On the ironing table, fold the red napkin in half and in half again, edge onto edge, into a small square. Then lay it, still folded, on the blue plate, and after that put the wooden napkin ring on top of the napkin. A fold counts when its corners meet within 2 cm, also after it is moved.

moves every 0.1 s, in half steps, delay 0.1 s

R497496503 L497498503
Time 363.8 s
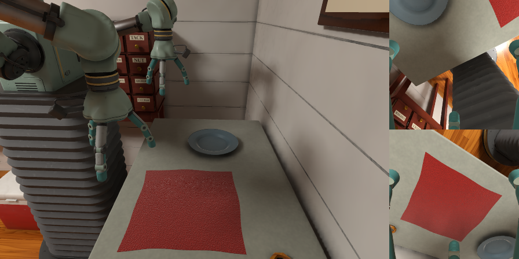C528 R454567355500600500504500600142t500418647i571541647m429541647e395480328 L473555445500600500496500400142t500582647i571459647m429459647e462503514

R496496501
R497496497
R495496491499500498500
R495494481
R490492472499500496500
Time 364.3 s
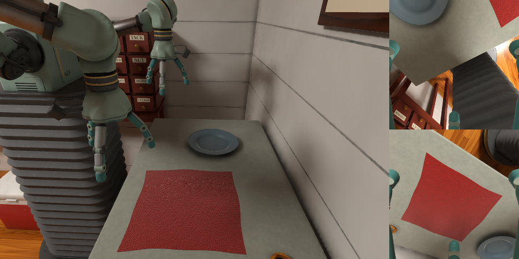C528 R454567354500600500504500600142t500418647i571541647m429541647e394480328 L473555445500600500496500400142t500582647i571459647m429459647e462503514

R488492462499500496500
R484492455500500494500
R482494449500498494500
R479496444500498494500
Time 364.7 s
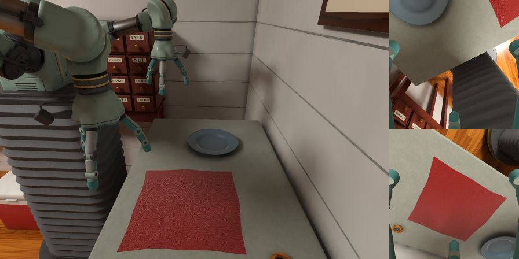C528 R452566347503600500504500600142t500418647i571541647m429541647e389482325 L473555445500600500496500400142t500582647i571459647m429459647e462503514

R476502440500496494500
R473506439502496493500
R471512439503494495500e452546474
R470520444505492495500e453554473
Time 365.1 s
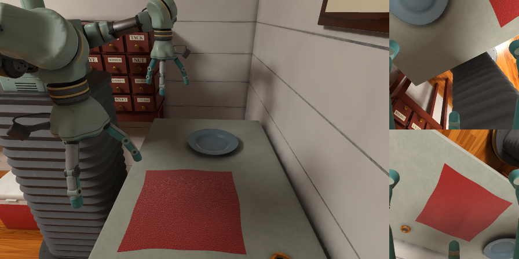C528 R449567337507600502502498600142t500418647i571541647m429541647e380487321 L473555445500600500496500400142t500582647i571459647m429459647e462503515

R471528448505488495500e455566473
R474536455507486494500e462572475
R476546465509482495500e469578477
R481552476509478495500e478586479
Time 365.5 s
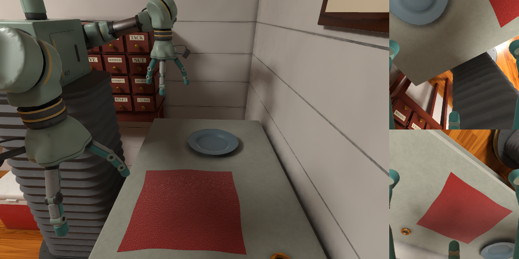C528 R445573328510599506495494600142t500418647i571541647m429541647e371497316 L473555445500600500496500400142t500582647i571459647m429459647e462503515

R489558489509474495500e491592482
R501562502509468495500e498598484
R510566514509464495500e515600488
R519566526509460495500e529600492
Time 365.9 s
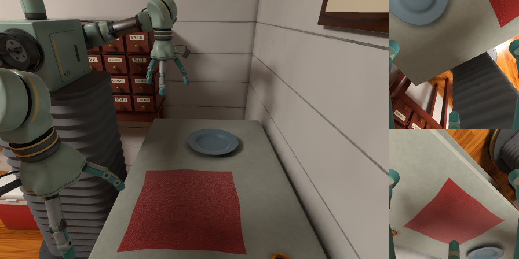C528 R444583326511598514479489597142t500418647i571541647m429541647e368511313 L473555445500600500496500400142t500582647i571459647m429459647e462503515

R531562537509458495500e540600495
R540556547507454494500e552592502 Le500500494
R548548555504450493500e564582508
R556540562502446493500e576570513
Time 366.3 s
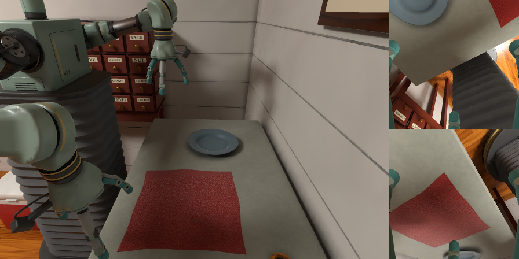C528 R449594332509597522456484588142t500418647i571541647m429541647e373526312 L473555445500600500496500400142t500582647i571459647m429459647e462503515

R561530566500444494500e583560517
R566522569498444492500e591544521
R567512571494444493500e596534526
R567502571492444494500e599518529
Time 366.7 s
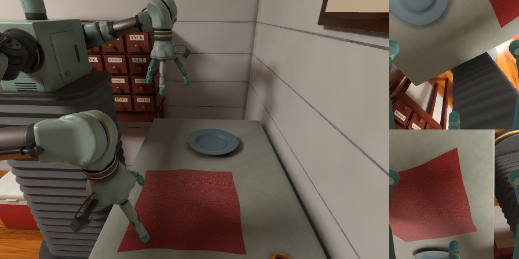C528 R460599343505597524430486570142t500418647i571541647m429541647e385536314 L473555445500600500496500400142t500582647i571459647m429459647e462503515

R565492572490446494500e600510533
R564484568488448495500e599498536
R561478564488450495500e590488536
R555472560486452495500e589480538
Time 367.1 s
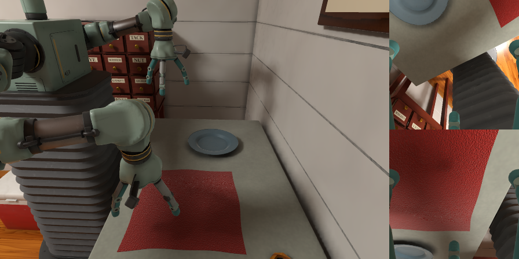C528 R471599354501598520411492545142t500418647i571541647m429541647e401538319 L473555445500600500496500400142t500582647i571459647m429459647e462503515

R551468552484456496500e581474538
R546466548484460496500e574470538
R542464541484466496500e566468536
R534466534484470496500e556468533
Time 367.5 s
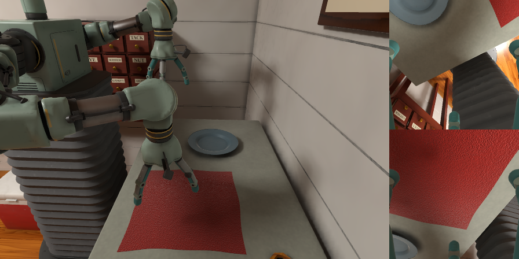C528 R480594362499599512402497521142t500418647i571541647m429541647e414534325 L473555445500600500496500400142t500582647i571459647m429459647e462503515

R530466527484474496500
R523470523487478497500
R519472518489482499500
R514478513491488498500
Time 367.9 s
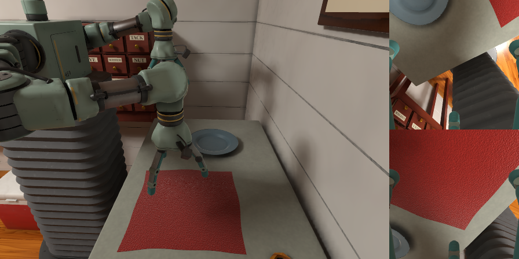C528 R485589366500600503400499507142t500418647i571541647m429541647e422529330 L473555445500600500496500400142t500582647i571459647m429459647e462503514

R509484510494492500500
hold
hold
hold
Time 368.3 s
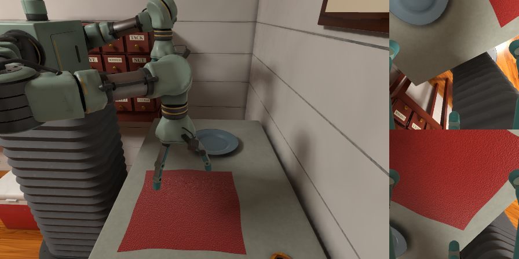C528 R487587367500600500400500502142t500418647i571541647m429541647e425527332 L473555445500600500496500400142t500582647i571459647m429459647e462503514

hold
hold
R497496503
R495494505
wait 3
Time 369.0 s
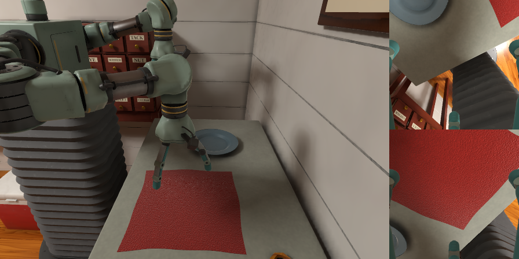C528 R487587368500600500400500502142t500418647i571541647m429541647e425527332 L473555445500600500496500400142t500582647i571459647m429459647e462503514

hold
R498518501
R498542501
R499576502
R501598502
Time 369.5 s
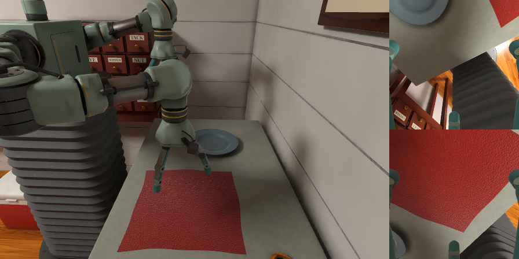C528 R487591368500600500400500502142t500418647i571541647m429541647e425528332 L473555445500600500496500400142t500582647i571459647m429459647e462503514

R501610502
R501610502
R499592502
R497570503
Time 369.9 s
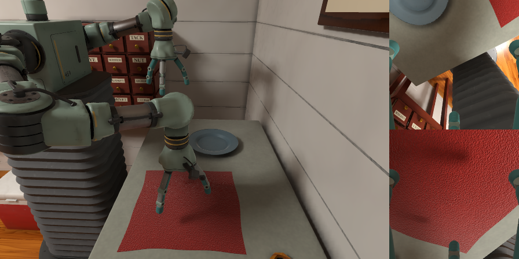C528 R487609368499600500400499502142t500418647i571541647m429541647e426537334 L473555445500600500496500400142t500582647i571459647m429459647e462503514

R497540503
hold
hold
R498498501
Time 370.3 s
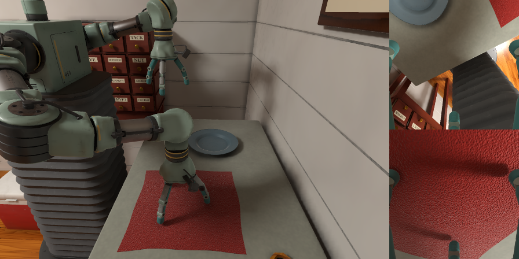C528 R487617368500600500400500502142t500418647i571541647m429541647e426542335 L473555445500600500496500400142t500582647i571459647m429459647e462503514

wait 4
R499500502
R499504502
R499508502
R499508502
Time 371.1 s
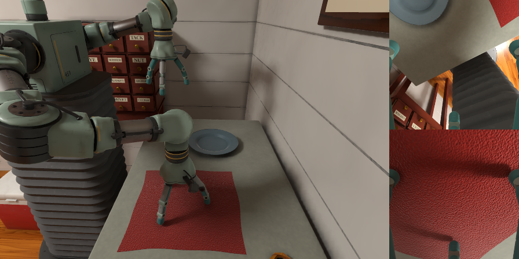C528 R487618368500600500400500502142t500418647i571541647m429541647e426543335 L473555445500600500496500400142t500582647i571459647m429459647e462503514

hold
hold
hold
R497502503
R497504503
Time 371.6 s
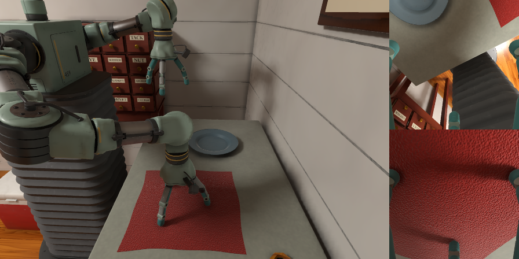C528 R487619368500600500400500502142t500418647i571541647m429541647e426543335 L473555445500600500496500400142t500582647i571459647m429459647e462503514

hold
R497506503
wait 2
R491506505t500499500m499500500
R480508512
R467508517500500500500
R459508524m498501499
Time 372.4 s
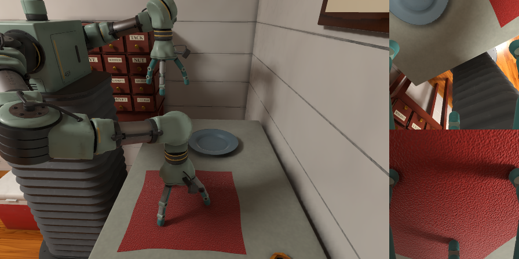C528 R486619368500600500400500502142t500417647i572540646m431539648e426544335 L473555445500600500496500400142t500582647i571459647m429459647e462503514

R453508525
R453508525t500501500i497502501m497505498 L497496503
R453510525498502501500m497506498
R455510525m497506498
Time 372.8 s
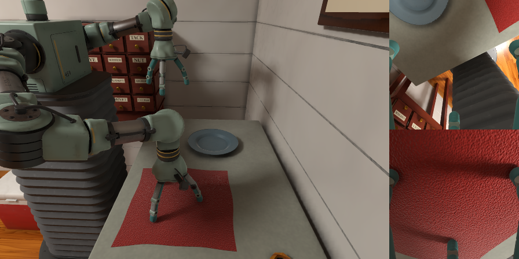C528 R481619372500600500400500502142t500418647i573540646m430538647e423544333 L473555445500600500496500400142t500582647i571459647m429459647e462503514

R455508525i496503501m497506498
R453508525500502500500m497507498
R452510523i495503501m497507498
R452510523
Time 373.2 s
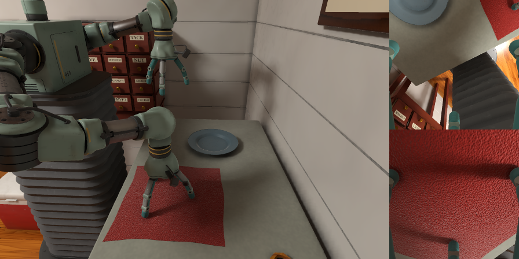C528 R475619375500600500400500503142t500418646i573540646m429541647e421544332 L473555445500600500496500400142t500582647i571459647m429459647e462503514

R452508523
R454508523500502500500i494503501
R462510521
R473510514i494504501
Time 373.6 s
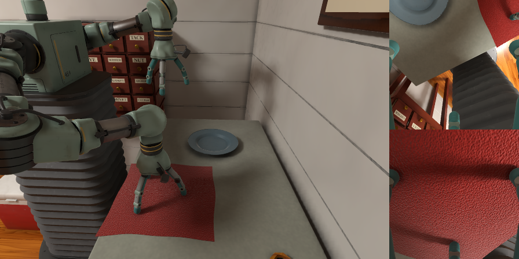C528 R469619378501600500400501504142t500418647i572540646m428542646e419545330 L473555445500600500496500400142t500582647i571459647m429459647e462503514

hold
Rm499503499
Ri494503502
Rm500502499
hold
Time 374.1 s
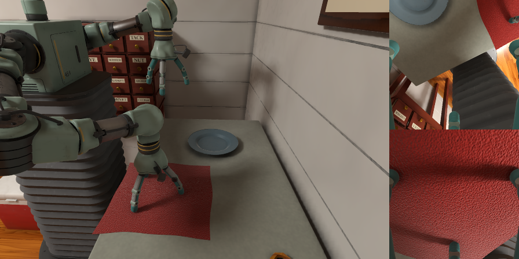C528 R467619379500600500400500504142t500418646i572541646m428542646e419545330 L473555445500600500496500400142t500582647i571459647m429459647e462503514

R485508504i493503502
R481508505501500502500
R476508504m501502500
R474508505501498502500m501501500
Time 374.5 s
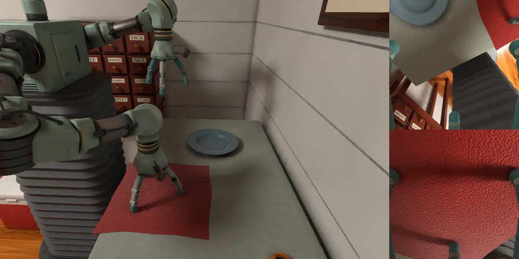C528 R466619379500600499400500503142t500417646i571541647m428542646e419545330 L473555445500600500496500400142t500582647i571459647m429459647e462503514

Rt500502501
Ri494503501m501501501
Rm502502501
R488508501t500503501
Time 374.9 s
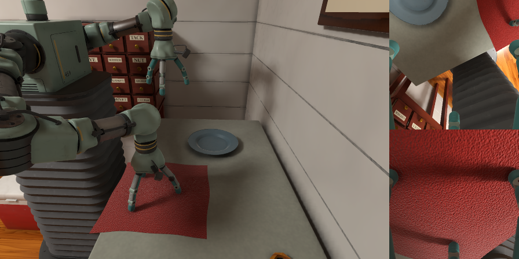C528 R465619379500600499400500502142t500417646i570541647m428541646e418545330 L473555445500600500496500400142t500582647i571459647m429459647e462503514

hold
hold
R494486502i496502500
R492474502t500503501m503502500
R494456502i499500500
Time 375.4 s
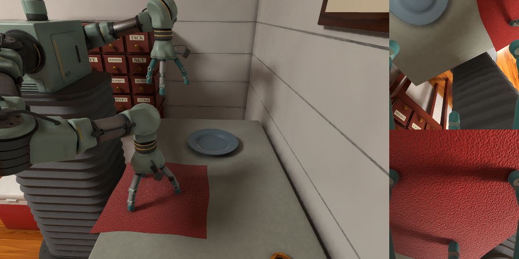C528 R464619379499600500400499502142t500418646i568542647m429542646e418545329 L473555445500600500496500400142t500582647i571459647m429459647e462503514

R496446501t500499500i504498500m500499500
R497456503i505498499m498499500
R497474503
Rm499499500
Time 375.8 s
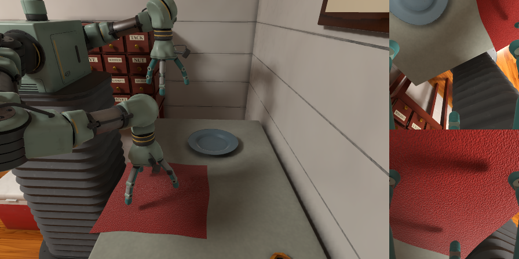C528 R464612379500600500400500503142t500419647i569542647m430542646e417541328 L473555445500600500496500400142t500582647i571459647m429459647e462503514

Ri501500500
hold
hold
Lt500515492i497502500m503502500
Lt500524485i483510505m517510505
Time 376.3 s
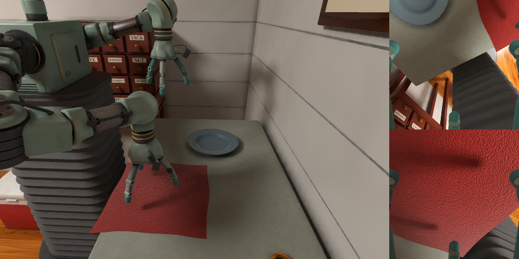C528 R464611379499600500400499503142t500418647i571541646m429541647e417541328 L473555445500600500496500400142t500582647i571459647m429459647e462503514

Lt500523484i482510505m518510505
Lt500517486i482510504m518510504
Li482510502m518510502
Li482510501m518510501
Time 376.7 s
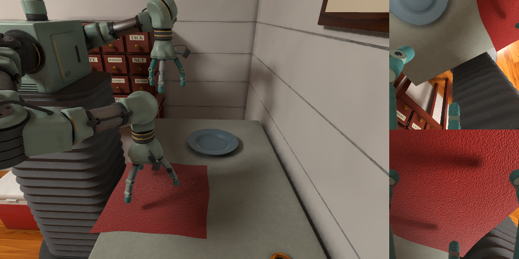C528 R464611379499600500400499503142t500418647i571541647m429541647e417541328 L473555445500600500496500400139t500607630i554469651m446469651e462503514

Li482510500m518510500
Li483510498m518510498
Li483510497m517510497
Li485509497m515509497
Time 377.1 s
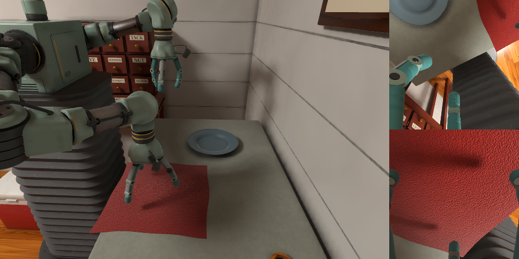C528 R464611379499600500400499503142t500418647i571541647m429541647e417541328 L473555445500600500496500400110t500612626i533481652m467481652e462503514

Li487508497m513508497
Li488507497m512507497
Li490506498m509506498
hold
